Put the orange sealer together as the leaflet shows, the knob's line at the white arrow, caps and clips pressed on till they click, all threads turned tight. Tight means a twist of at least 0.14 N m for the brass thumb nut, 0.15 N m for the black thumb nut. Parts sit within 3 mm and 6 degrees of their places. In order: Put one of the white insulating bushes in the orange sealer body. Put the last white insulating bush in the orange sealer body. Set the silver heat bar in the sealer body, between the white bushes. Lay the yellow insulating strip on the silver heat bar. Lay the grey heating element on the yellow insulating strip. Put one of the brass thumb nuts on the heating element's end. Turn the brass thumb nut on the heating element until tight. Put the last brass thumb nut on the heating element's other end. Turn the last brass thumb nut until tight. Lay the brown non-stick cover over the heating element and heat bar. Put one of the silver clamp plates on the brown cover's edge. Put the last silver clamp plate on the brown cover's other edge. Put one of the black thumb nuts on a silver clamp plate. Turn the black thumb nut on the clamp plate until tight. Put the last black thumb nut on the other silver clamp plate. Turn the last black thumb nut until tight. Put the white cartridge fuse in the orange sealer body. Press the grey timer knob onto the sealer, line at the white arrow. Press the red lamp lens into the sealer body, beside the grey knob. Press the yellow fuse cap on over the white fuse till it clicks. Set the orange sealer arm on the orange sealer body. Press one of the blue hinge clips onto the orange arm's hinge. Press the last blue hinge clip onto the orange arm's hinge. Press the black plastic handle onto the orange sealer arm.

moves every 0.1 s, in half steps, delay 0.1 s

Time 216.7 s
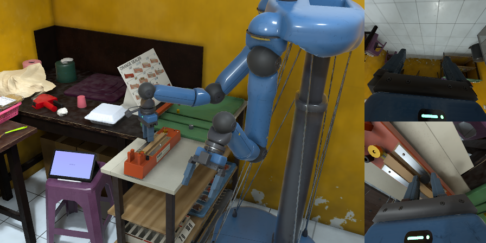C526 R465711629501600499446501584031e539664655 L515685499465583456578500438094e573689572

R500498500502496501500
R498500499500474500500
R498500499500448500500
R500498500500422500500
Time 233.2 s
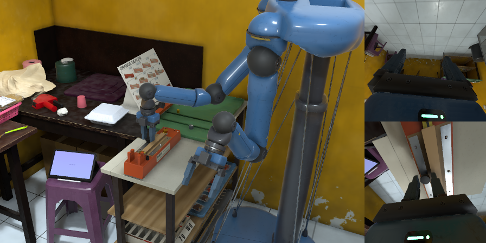C526 R465712629499600500592501460031e540665655 L515685499465583456578500438094e573689572

R500500500500390500500
R500500500500392500500
R500500500500392500500
R500498500500390500500
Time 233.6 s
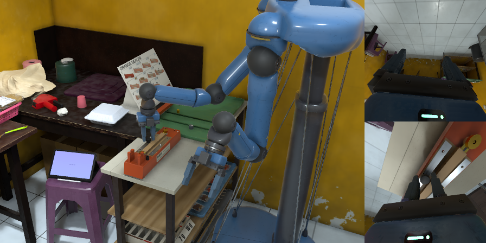C526 R465712629499600500591501542031e540665655 L515685499465583456578500438094e573689572

R500498500500394500500
R500500500500412500500
R500500500500434500469
R500500500500464500500
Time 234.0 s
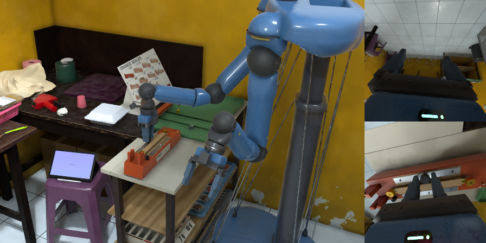C526 R465712629500600499536501593031e539665655 L515685499465583456578500438094e573689572

hold
hold
hold
hold
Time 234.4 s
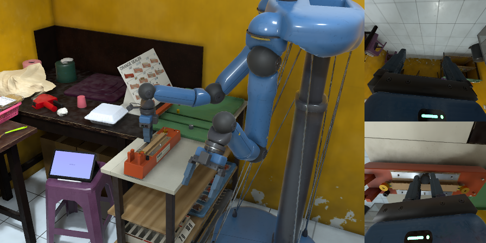C526 R464712629500600499521501598024e539664655 L515685499465583456578500438094e573689572

R502498501500504500500
R502498501500526500500
R502498501500552500500
R502500501500578500500
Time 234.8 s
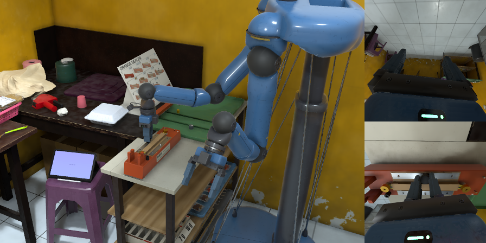C526 R464712629500600499529501596023e540665655 L514685499465583456578500438094e573689572

R502500501500598500500
R500500500500606500500
R500500500500606500500
R500500500500608500500
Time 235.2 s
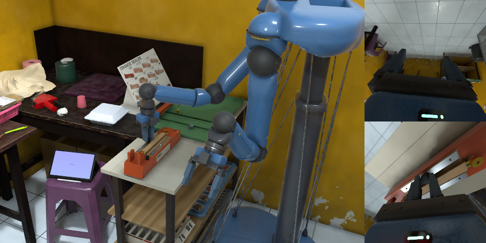C526 R465712629499600499584501555023e540665655 L515685499465583456578500438094e573689572

R502500501500608500500
R502500501500608500500
R502500501500608500500
R502500501500608500500
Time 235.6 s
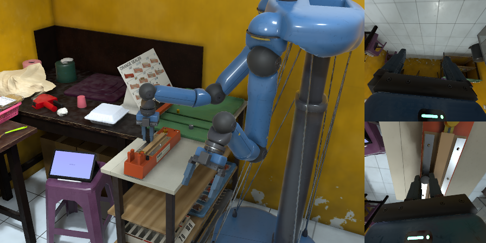C526 R465712629499600500597501475023e540665655 L515685499465583456578500438094e573689572

R502500501500608500500
R502500501500608500500
R502500501500608500500
R502500501500608500500
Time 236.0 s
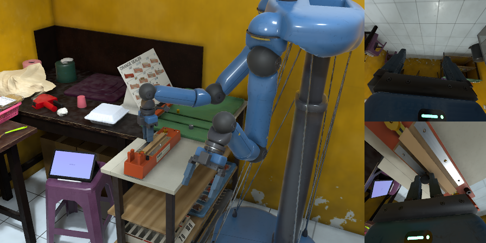C526 R465712629499600501547501412023e540665655 L515685499465583456578500438094e573689572

R502500501500606500500
R502500501498606499500
R502500501498608499500
R502500501500608500500
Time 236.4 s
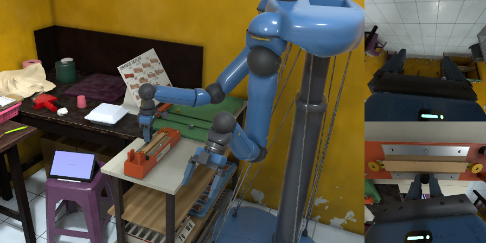C526 R465712629500600501467501405023e539664655 L515685499465583456578500438094e573689572

R502500501500608500500
R502500501500608500500
R502500501500606500500
R502500501500588500500
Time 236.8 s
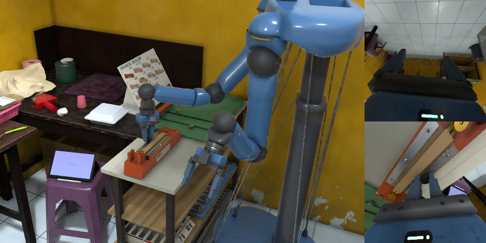C526 R465712629501600501408501460023e539664655 L515685499465583456578500438094e573689572

R502500501500566500500
R502500501500538500500
hold
hold
